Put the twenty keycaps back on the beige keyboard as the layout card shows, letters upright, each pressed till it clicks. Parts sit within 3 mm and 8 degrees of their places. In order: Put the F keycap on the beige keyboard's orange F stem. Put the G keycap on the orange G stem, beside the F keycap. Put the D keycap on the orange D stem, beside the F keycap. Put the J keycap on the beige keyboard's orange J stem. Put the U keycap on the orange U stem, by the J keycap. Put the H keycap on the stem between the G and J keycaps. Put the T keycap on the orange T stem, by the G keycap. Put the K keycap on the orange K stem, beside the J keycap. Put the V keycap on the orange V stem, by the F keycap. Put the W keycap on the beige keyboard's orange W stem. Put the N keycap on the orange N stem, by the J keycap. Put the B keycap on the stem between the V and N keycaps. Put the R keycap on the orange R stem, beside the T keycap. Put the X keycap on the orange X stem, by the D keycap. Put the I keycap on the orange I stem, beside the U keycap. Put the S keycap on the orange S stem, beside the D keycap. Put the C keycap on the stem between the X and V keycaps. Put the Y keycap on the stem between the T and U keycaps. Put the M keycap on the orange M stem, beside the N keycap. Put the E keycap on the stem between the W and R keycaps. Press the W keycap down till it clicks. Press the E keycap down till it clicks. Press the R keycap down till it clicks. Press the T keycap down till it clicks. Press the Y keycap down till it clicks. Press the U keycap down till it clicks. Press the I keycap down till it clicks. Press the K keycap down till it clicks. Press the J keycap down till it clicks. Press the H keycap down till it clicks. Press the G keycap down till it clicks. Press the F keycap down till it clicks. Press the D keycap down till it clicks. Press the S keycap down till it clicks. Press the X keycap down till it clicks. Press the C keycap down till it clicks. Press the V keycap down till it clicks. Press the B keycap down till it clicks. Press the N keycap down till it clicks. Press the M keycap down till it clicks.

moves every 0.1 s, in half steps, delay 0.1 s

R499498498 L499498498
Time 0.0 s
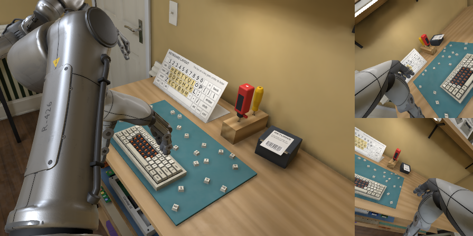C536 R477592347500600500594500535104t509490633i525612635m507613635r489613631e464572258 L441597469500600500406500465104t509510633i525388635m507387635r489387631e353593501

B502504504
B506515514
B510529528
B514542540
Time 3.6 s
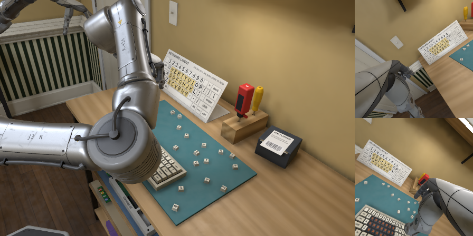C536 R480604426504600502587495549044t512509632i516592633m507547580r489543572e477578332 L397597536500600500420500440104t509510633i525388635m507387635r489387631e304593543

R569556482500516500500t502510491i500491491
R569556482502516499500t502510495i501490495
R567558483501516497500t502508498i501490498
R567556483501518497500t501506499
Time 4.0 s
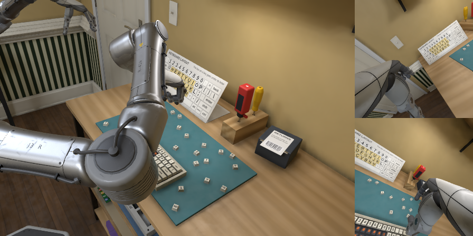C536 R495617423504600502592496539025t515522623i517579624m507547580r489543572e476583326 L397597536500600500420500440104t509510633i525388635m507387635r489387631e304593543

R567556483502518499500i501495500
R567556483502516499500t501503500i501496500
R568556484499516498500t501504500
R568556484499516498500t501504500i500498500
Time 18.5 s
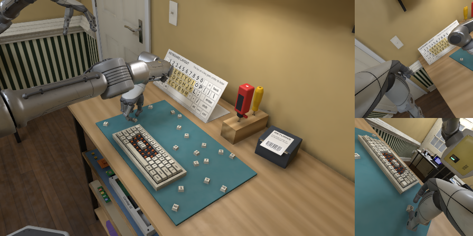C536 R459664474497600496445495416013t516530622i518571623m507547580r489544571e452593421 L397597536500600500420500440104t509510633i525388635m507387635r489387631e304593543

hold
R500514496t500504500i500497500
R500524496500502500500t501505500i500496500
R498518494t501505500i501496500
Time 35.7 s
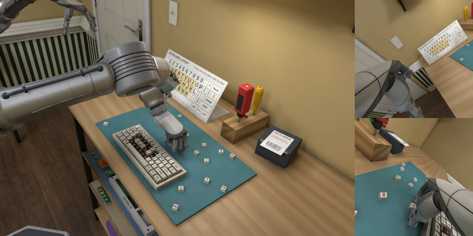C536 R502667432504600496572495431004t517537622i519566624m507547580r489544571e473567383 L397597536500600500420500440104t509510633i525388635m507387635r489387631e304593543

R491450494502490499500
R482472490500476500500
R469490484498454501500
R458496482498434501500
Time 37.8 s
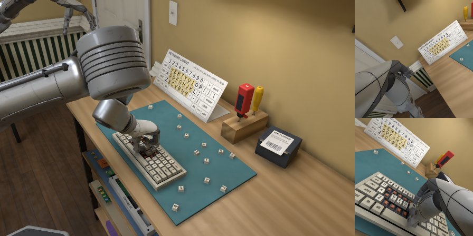C536 R476660423505600503584494554004t517537622i519566624m507547578r489544569e471549349 L397597536500600500420500440104t509510633i525388635m507387635r489387631e304593543

Rt500498500i500501500
R501492497i500502500
R502484496t499496500i499504500m500500501r500500501
R518480495500506500500t499496500
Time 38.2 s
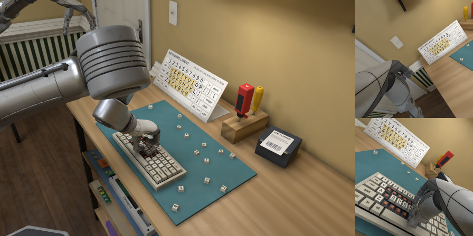C536 R476659423505600503584494554006t517535622i519568624m507547578r489544569e471548349 L397597536500600500420500440104t509510633i525388635m507387635r489387631e304593543

R542484495500516500500m500500502
R581494489500534500500r500500501
R614502481500548500500t500499500e506510513
R631508478500554500500e514532507
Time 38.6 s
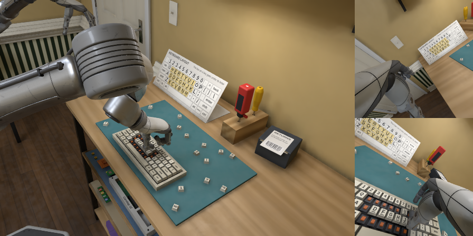C536 R489657422505600502592495538011t517531622i518571624m507547580r489544571e470547348 L397597536500600500420500440104t509510633i525388635m507387635r489387631e304593543

R634510478500554500500e520546509
R632506477500554500500
R627504480501552497500
R595520484501540497500
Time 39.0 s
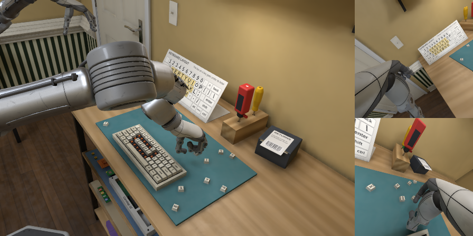C536 R518659418504600500600496499012t516531622i518571624m507547580r489544571e473554350 L397597536500600500420500440104t509510633i525388635m507387635r489387631e304593543

R558536491501526497500
R527528494501512497500
hold
hold
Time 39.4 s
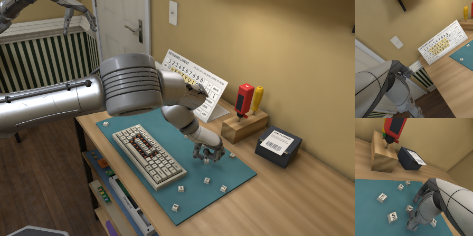C536 R529664416504600499598496483012t516531622i518571624m507547580r489544571e476561355 L397597536500600500420500440104t509510633i525388635m507387635r489387631e304593543

hold
hold
hold
R500500500
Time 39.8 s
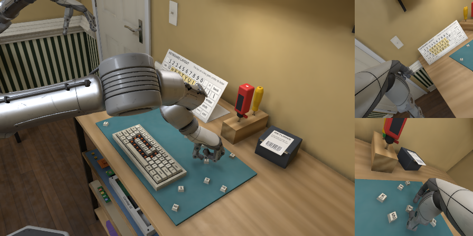C536 R529664416505600499598495483012t516531622i518571624m507547580r489544571e476561355 L397597536500600500420500440104t509510633i525388635m507387635r489387631e303593543

R498500501
hold
hold
hold
R498512497500502500500t500503500i500496500
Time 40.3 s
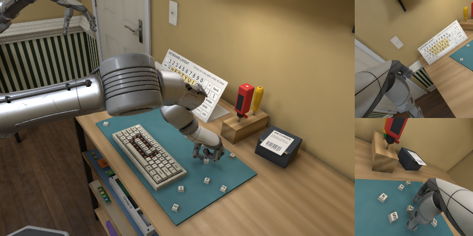C536 R529664416505600499598495483012t516531622i518571624m507547580r489544571e476562356 L397597536500600500420500440104t509510633i525388635m507387635r489387631e304593543

R498522497t501504500i501495500
R498516497t501504500i501495500
R499504498t501504500i501495500
Rt501504500i500495500
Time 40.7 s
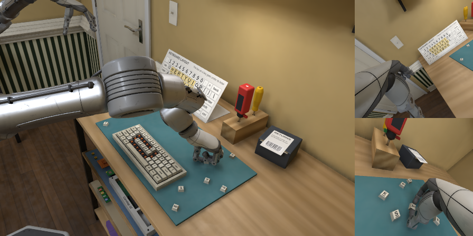C536 R529668416505600499598495482006t517534622i519567624m507547580r489544571e476564357 L397597536500600500420500440104t509510633i525388635m507387635r489387631e304593543

Rt501504500i500495500
Rt500501500i500499499
R499498498m500500499r500500499
R499486498
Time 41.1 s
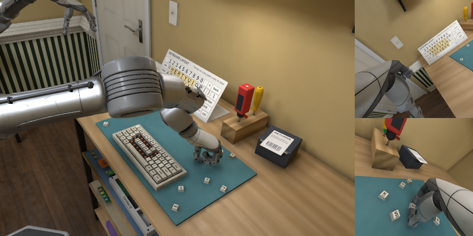C536 R529667416505600499598495482003t517537622i519565624m507547580r489544571e476564357 L397597536500600500420500440104t509510633i525388635m507387635r489387631e304593543

R496470498500502500500m500500498
R479456504500508500500r500500499
R455452512499518498500
R415470524498536501500e490476554
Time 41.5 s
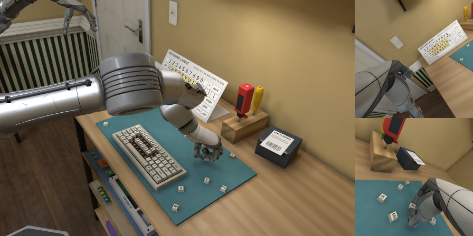C536 R527662417505600499598495480004t517536622i519565624m507547578r489544570e476560356 L397597536500600500420500440104t509510633i525388635m507387635r489387631e304593543

R381488534498552501500
R365496542498560501500 L498500501
R362496541498562501500
R363496538498562501500
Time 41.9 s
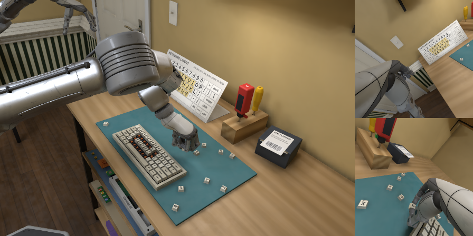C536 R506658423505600498586495449004t517536622i519565624m507547578r489544569e473556369 L397597536500600500420500440104t509510633i525388635m507387635r489387631e304593543

R366500536498558501500
R397506525497544502500e484520572
R436510515498530504500
R469508508
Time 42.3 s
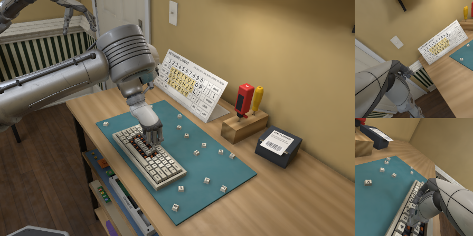C536 R480658430504600496559494420004t517536622i519565624m507547578r489544569e470559385 L397597536500600500420500440104t509510633i525388635m507387635r489387631e304593543

R490504499
hold
hold
hold
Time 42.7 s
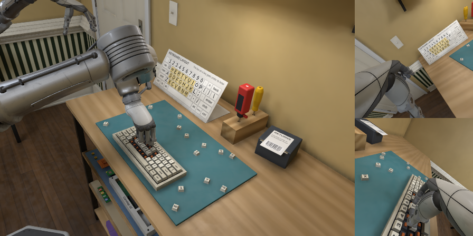C536 R476659431503600495554495416004t517536622i519565624m507547578r489544569e469560388 L397597536500600500420500440104t509510633i525388635m507387635r489387631e304593543

hold
hold
hold
hold
R500506496502500499500
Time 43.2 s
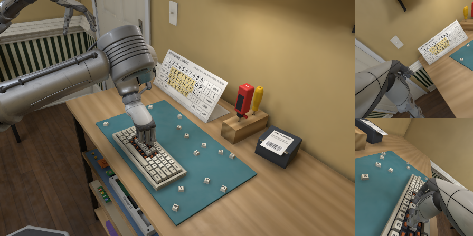C536 R476659431503600495554495416004t517536622i519565624m507547578r489544569e469560388 L397597536500600500420500440104t509510633i525388635m507387635r489387631e303593543

R498514494t500499500i500499500
Ri500501500
R501500497t500499500
R501488497t500499500i500502500
